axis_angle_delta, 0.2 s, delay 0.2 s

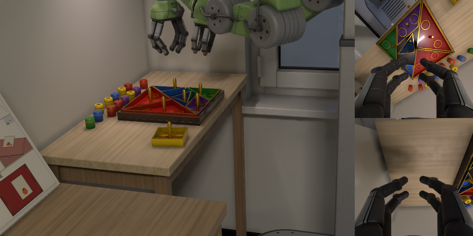R 445 -336 854, 17 0 -98, 0 100 0, 24, tips 18 -20 146, 18 20 146, -18 20 146, -18 -20 146. L 454 -55 925, 0 0 -100, 64 77 0, 24, tips 19 20 147, 18 -20 147, -18 -20 147, -18 20 147. Base. Camera -202 1566 1340, 35 -87 -34, -94 -35 -6

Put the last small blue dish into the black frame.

right position: 0.0 0.0 0.0; gripper: 2.4; thumb: 0.0 0.0 0.0; index: 0.0 0.0 0.0; middle: 0.0 0.0 0.0; ring: 0.0 0.0 0.0
left position: -0.6 0.6 -2.3; rotation: 0.04 -0.17 0.98 11.9; gripper: 2.4; thumb: 0.0 0.0 0.0; index: 0.0 0.0 0.0; middle: 0.0 -0.1 0.0; ring: 0.0 0.1 0.0
base: 0.0 0.0 0.0
